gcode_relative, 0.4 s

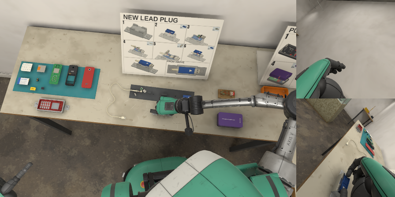R 410 2 23, 17 3 -98, 19 98 6, 17, tips 16 25 106, 18 68 108, 6 45 64, -10 41 58, -22 41 52. L 263 548 248, 88 -48 6, -43 -83 -35, 96, tips 15 12 123, 21 -106 124, 4 -106 125, -13 -107 122, -28 -104 102. Camera 166 113 1012, 30 -5 -95, -14 -99 1

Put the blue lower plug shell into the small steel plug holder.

T1 G91 G1 X1.2 Y1.1 Z-3.0 A0.0 B0.0 C0.0 S11.8
T1 M100 (index) -0.6 -1.9 -0.6
T1 M100 (ring) -0.3 1.1 -0.2
T2 G91 G1 X0.0 Y-0.1 Z0.0
